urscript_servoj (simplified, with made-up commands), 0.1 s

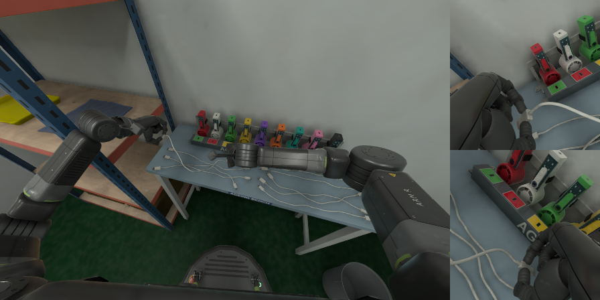R joints 74 24 -94 103 31 -68 85, 486 10 41, 4 12 -99, 99 15 6, 0, tips 18 37 105, 19 57 107, 7 45 63, -11 43 56, -22 42 50. L joints 30 53 -17 112 58 -65 20, 507 274 159, 16 -23 -96, -95 22 -21, 4, tips 16 -33 107, 19 -59 108, 6 -45 62, -10 -43 55, -22 -42 50. Torso joints 293. Base. Camera 91 6 580, 65 4 -76, 5 -100 0
right: servoj([1.2842, 0.4193, -1.6433, 1.8040, 0.5384, -1.1857, 1.4813])
right: rq_move(255)
right: set_thumb([0.018, 0.037, 0.105])
right: set_index([0.019, 0.057, 0.107])
right: set_middle([0.007, 0.045, 0.063])
right: set_ring([-0.011, 0.043, 0.056])
right: set_little([-0.022, 0.042, 0.050])
left: servoj([0.5203, 0.9257, -0.2890, 1.9621, 1.0128, -1.1401, 0.3554])
left: rq_move(245)
left: set_thumb([0.016, -0.033, 0.107])
left: set_index([0.019, -0.059, 0.108])
left: set_middle([0.006, -0.045, 0.062])
left: set_ring([-0.010, -0.043, 0.055])
left: set_little([-0.022, -0.042, 0.050])
set_torso([0.293])
set_base([0.000, 0.000, 0.0000])

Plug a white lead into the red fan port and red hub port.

right: servoj([1.2800, 0.4279, -1.6860, 1.7889, 0.5525, -1.1842, 1.4176])
right: set_thumb([0.019, 0.050, 0.099])
right: set_index([0.022, 0.040, 0.094])
right: set_middle([0.007, 0.045, 0.064])
left: servoj([0.5204, 0.9260, -0.2887, 1.9609, 1.0138, -1.1398, 0.3544])
left: rq_move(255)
left: set_thumb([0.017, -0.043, 0.102])
left: set_index([0.020, -0.050, 0.104])
left: set_middle([0.006, -0.044, 0.063])
left: set_little([-0.021, -0.041, 0.051])
